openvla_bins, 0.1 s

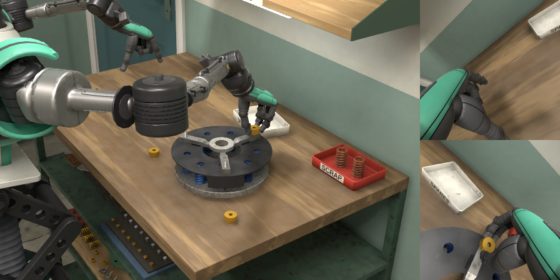R 108 -30 1501, -1 88 48, 80 -28 54, 19, tips 14 30 124, 24 64 125, 5 64 125, -10 42 56, -22 42 51. L -194 -220 1737, 1 88 48, -83 27 -48, 72, tips 16 13 123, 15 -106 124, 6 -43 74, -10 -40 66, -22 -39 59. Base. Camera 796, 0 -87 -48

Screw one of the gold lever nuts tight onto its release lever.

128 128 128 128 165 147 10 128 128 128 128 128 128 128 128 128 128 128 128 128 128 128 128 128 128 128 128 128 192 128 128 128 128 128 128 128 128 128 128 128 128 128 128 128 128 128 128
